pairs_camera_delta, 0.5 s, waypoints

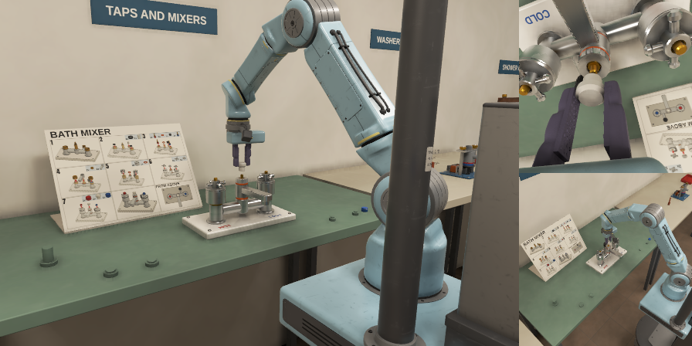R -61 -31 1155, -2 98 20, -87 9 -49, 24. Base. Camera 397, 1 -98 -21

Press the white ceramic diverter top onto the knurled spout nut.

position x=+0 y=+12 z=+2 rotation rx=+0.1 ry=+0.1 rz=+0.0 grip=-24 | base forward=+0 left=+0 turn_left=+0.0
